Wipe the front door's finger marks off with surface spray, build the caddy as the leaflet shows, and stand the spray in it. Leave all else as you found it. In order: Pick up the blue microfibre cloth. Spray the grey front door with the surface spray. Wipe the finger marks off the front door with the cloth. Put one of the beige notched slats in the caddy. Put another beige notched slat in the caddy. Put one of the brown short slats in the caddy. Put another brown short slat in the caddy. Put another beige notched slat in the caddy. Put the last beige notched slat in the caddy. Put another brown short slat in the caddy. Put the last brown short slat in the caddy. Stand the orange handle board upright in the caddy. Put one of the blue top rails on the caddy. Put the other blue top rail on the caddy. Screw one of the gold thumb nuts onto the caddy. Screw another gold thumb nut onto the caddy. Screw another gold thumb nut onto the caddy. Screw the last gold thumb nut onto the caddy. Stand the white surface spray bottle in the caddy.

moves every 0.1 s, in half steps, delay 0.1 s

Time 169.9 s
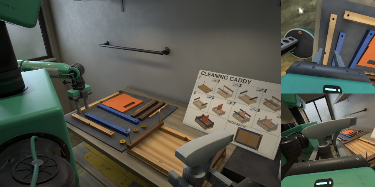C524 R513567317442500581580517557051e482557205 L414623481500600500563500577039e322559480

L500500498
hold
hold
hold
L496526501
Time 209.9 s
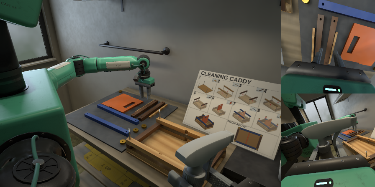C524 R513567317442500581580517557051e481556205 L498623511500600500422500563039e405570510

L495552507500500500490
L495566507
L497560507e508512499
L497546505e508510499
L498530502
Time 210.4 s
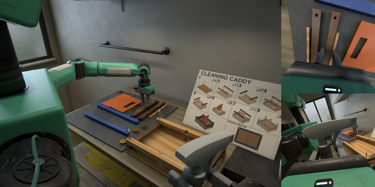C524 R513567317442500581580517557051e481556205 L497638513499600500422499563029e405574509

L498516500
L498504498
L503500495
L508498490
L510498488
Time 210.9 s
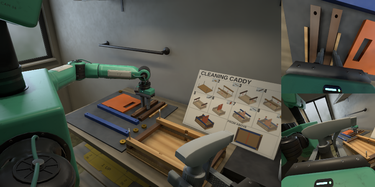C524 R513567317442500581580517557051e481556205 L498640512500600500422499563029e406575509

L510498490
L505500495
L498502500
L496506501
L496506501
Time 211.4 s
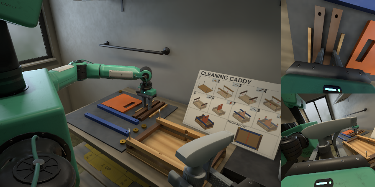C524 R513567317442500581580517557051e481556205 L500641511500600500422499563029e408575509

L498508500
L498506500
L498504500
hold
hold
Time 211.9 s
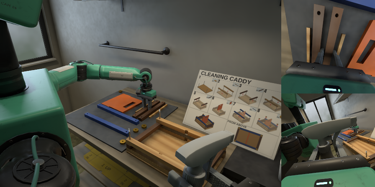C524 R513567317442500581580517557051e481556205 L500643511500600500422500563029e408576509

hold
L498498498500498502471
hold
L498498500500500500500
hold
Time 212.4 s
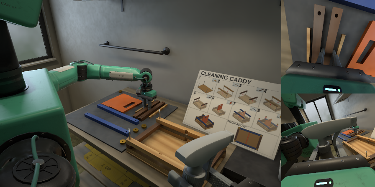C524 R513567317442500581580517557051e481556205 L500643511499600501422499563023e408576509

L498490500
L498478498
L498454498
L498428500
L498410500
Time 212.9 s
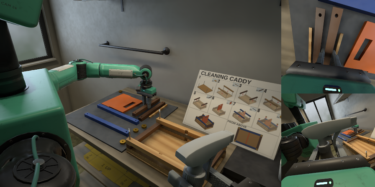C524 R513567317442500581580517557051e481556205 L500634511499600501422499563023e407573509

L498402498
L498402498
L500404500
L498424500
L498462498
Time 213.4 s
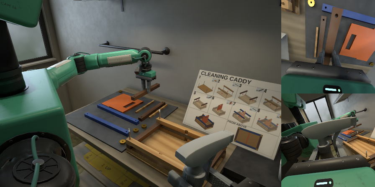C524 R513567317442500581580517557051e481556205 L500610511499600500422499563023e408565509

L498490500
L498500500
hold
hold
L496496456500502498500e500494502
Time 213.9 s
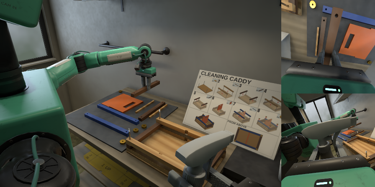C524 R513567317442500581580517557051e481556205 L500609511499600500422499563023e408565509

L494494412e500494500
L492492390e508498499
L494492389498502500500e518500497
L495494393498504500500
L493494394
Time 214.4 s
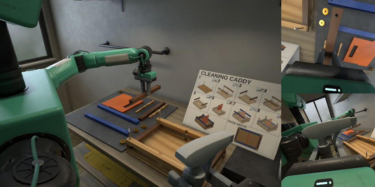C524 R513567317442500581580517557051e481557205 L499607484500600500423500564023e410564509

L493494394500502500500
L493492392500504500500
L493492392
L493494396498502500500
L494494410e548490485
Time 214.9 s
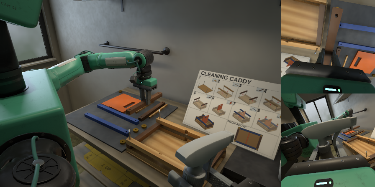C524 R513567317442500581580517557051e481557205 L498606456500600501425500566023e422564506

L495496426e542488486
L494500442500500502500e538496487
L494506456
L497518474
L498528488
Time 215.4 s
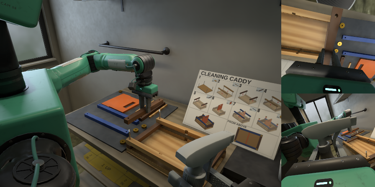C524 R513567317442500581580517557051e481556205 L498608441499600501425499566023e431563503

L495522497
L496508501
L498500500
hold
hold
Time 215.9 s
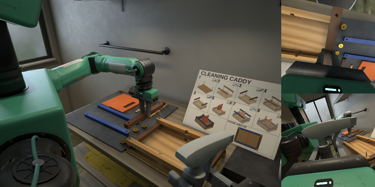C524 R513567317442500581580517557051e481556205 L498611440499600501425499566023e431565503

hold
hold
hold
L496498503
hold
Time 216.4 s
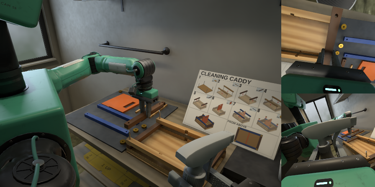C524 R513567317442500581580517557051e481556205 L498611441499600501425499566023e431565503

hold
hold
L496504503
L496510503
L496512503
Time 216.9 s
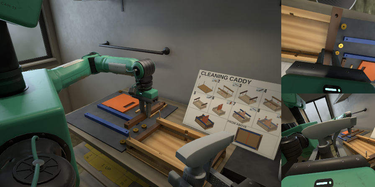C524 R513567317442500581580517557051e481556205 L498612441499600501425499566023e430565503

L496510503
hold
L494502503
L496502501
L498504498500498500500
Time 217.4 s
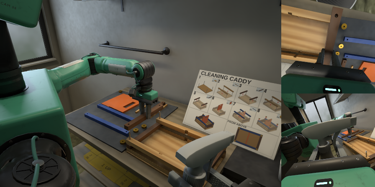C524 R513567317442500581580517557051e481556205 L498613441499600501425499566023e430566504

L498504500
L499502506
L494498503
L494498501
L498500500
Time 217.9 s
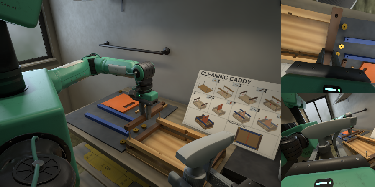C524 R513567317442500581580517557051e481557205 L498614441500600500425499566023e430567504

L500500502
L498500502
L496502503
hold
hold
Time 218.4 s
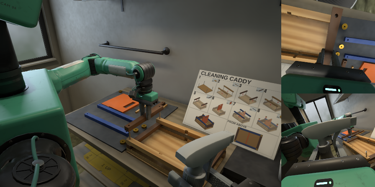C524 R513567317442500581580517557051e481557205 L498615441500600501425499566023e430567504

hold
L496506503
L496510503
L494510503
L493506505
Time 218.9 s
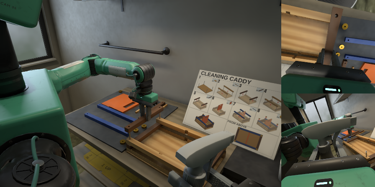C524 R513567317442500581580517557051e481557205 L498616441500600501425499566023e430568504

L494504501
L495502497
L500502498
L503502504
L499502506
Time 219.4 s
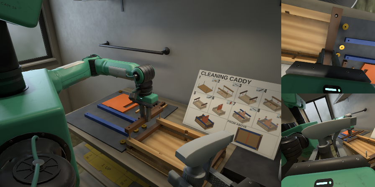C524 R513567317442500581580517557051e481557205 L498617441500600501425499566023e430568503

L493502507
L492502503
L492502499
L498502498
L502502500
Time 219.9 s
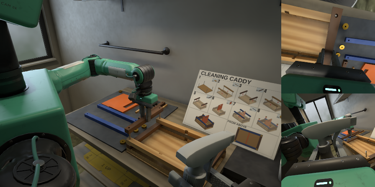C524 R513567317442500581580517557051e481557205 L498617441500600501425499566023e430568504

L500504502
L496508503
hold
hold
hold
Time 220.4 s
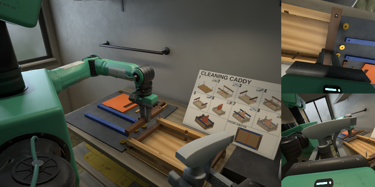C524 R513567317442500581580517557051e481557205 L498617441500600501425499566023e430568503

L496496503
L496488503
L496488503
hold
hold
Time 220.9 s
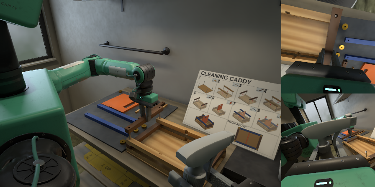C524 R513567317442500581580517557051e481557205 L498616441499600500425499566023e430568504

hold
hold
L496500503
L495502505
L493502505
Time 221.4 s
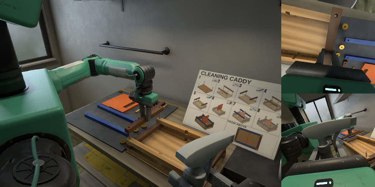C524 R513567317442500581580517557051e481556205 L498616441499600500425499566023e430568504

L494502501
L495504497
L500502500
L503500504
L499498506
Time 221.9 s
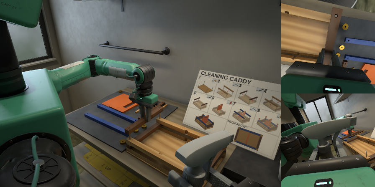C524 R513567317442500581580517557051e481557205 L498617441499600500425499566023e430568503

L495498507
L492500503
L492500499
L498500498
L502500500
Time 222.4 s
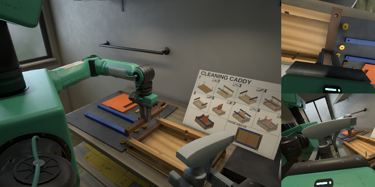C524 R513567317442500581580517557051e481557205 L498617441500600501425499566023e430569504

L500502502
L496504503
hold
L494504503
hold
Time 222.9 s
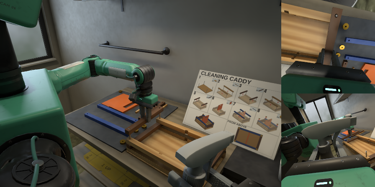C524 R513567317442500581580517557051e481557205 L498617441500600501425499566023e430569504

hold
L496494503
L496488503
L496488501
L496492501
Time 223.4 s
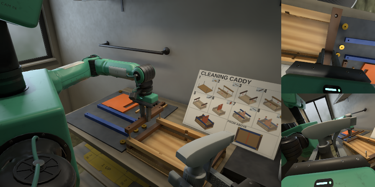C524 R513567317442500581580517557051e481557205 L498616441499600500425499566023e430568504

hold
hold
L496500503
L496502503
L494502503
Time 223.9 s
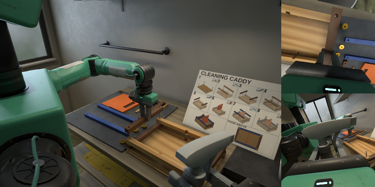C524 R513567317442500581580517557051e481556205 L498616441499600500425499566023e430568504

L492504503
L494504501
L495504497
L500504498
L503504504
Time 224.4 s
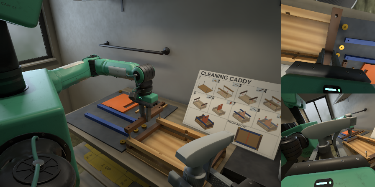C524 R513567317442500581580517557051e481557205 L498617441499600501425499566023e430569503

L499500506
L493500507
L492500503
L494500499
L497500496
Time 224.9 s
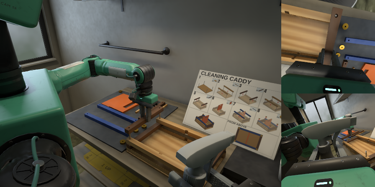C524 R513567317442500581580517557051e481557205 L498617441500600501425499566023e430569504

L502500498
L500502502
L496504503
L494504503
hold
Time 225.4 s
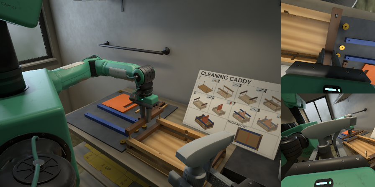C524 R513567317442500581580517557051e481557205 L498618441499600501425499566023e430569504

hold
hold
L496524501
L496546501e498516500
L496544503
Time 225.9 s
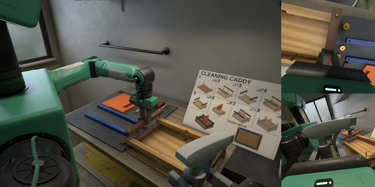C524 R513567317442500581580517557051e481557205 L498623441499600501425499566023e430571504

L498526502
L496510501
hold
hold
L498498500500500500500
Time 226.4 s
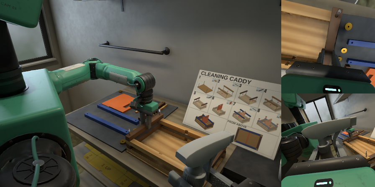C524 R513567317442500581580517557051e481557205 L498626441499600500425499566023e429572503

hold
hold
hold
L496498501500500500510
hold
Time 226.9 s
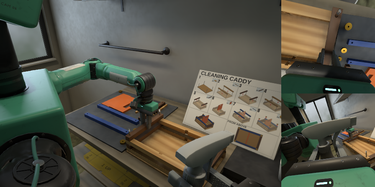C524 R513567317442500581580517557051e481557205 L498626441499600500425499566033e430572503

hold
hold
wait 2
L498454500502500498500
L497412507
L501412526500498498500
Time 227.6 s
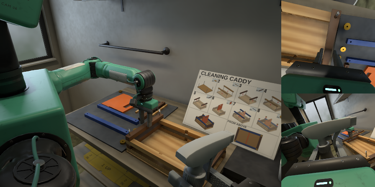C524 R513567317442500581580517557051e481557205 L498617441500600501425499566033e430568504

L506446554498498498503
L513478583
L517498605500498500500
L518508609
L518508609500498500503
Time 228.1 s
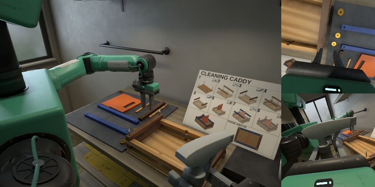C524 R513567317442500581580517557051e481557205 L501611463500600500424500565036e420566507

L516508613e473500507
L516508613502498498500e477494506
L516508611
L518510609
L515516597502498500500
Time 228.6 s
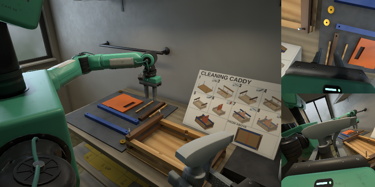C524 R513567317442500581580517557051e481557205 L506614493500600500423500564039e415566508

L512526575
L506538544
L501544514
L498532500
L498512498
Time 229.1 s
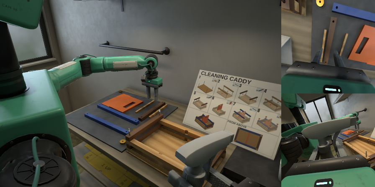C524 R513567317442500581580517557051e481557205 L508623503500600500423500563039e415570508

hold
hold
L498500500
hold
hold
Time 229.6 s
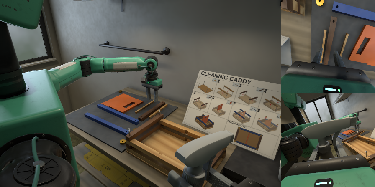C524 R513567317442500581580517557051e481557205 L508624503500600500423500563039e415570508

hold
L498526502500498500496
L499552506500498500491
L497566509
L497560509
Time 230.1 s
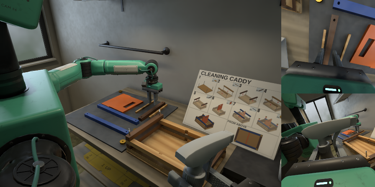C524 R513567317442500581580517557051e481557205 L508633505499600500422499563030e415573508

L497548505
L498532500
L498514498
L498504500
L494498503
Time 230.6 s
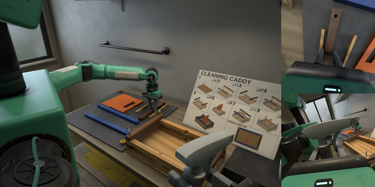C524 R513567317442500581580517557051e481557205 L508640505500600500422499563030e416576507

L493498505
L491498506
L491500504
L494500501
L498502500
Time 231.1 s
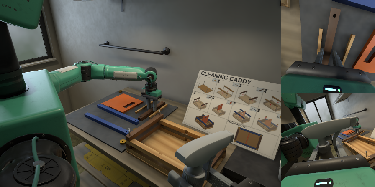C524 R513567317442500581580517557051e481557205 L507641506500600500422499563030e414576508

L500506500
L498508500
L498508498
L498506500
hold
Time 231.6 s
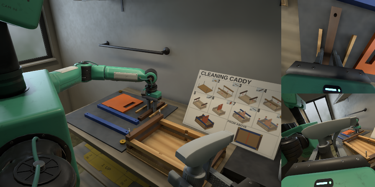C524 R513567317442500581580517557051e481557205 L507643506500600501422499563030e415577507

L498500500
hold
hold
hold
hold
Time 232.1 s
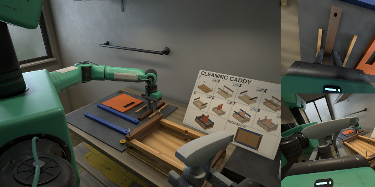C524 R513567317442500581580517557051e481557205 L507643506500600501422499563030e415577507

hold
L498496498
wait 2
L498498500
hold
L498498500500500500470
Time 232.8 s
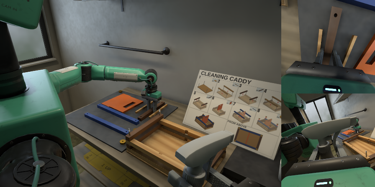C524 R513567317442500581580517557051e481557205 L507643506500600501422499563030e415577507

hold
hold
hold
L498492500
L498478500
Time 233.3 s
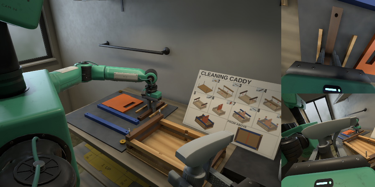C524 R513567317442500581580517557051e481557205 L507643506499600501422499563023e415577507

L498454500
L498428500e500470502
L498410500e500462502
Re504500501 L498404500e502462502
L498406500e506468501
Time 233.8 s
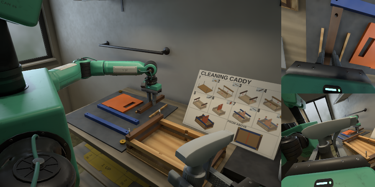C524 R513567317442500581580517557051e481556205 L507626506500600501422499563023e414569508

L498400500e508462501
L498422498e508470499
L498460498
hold
hold
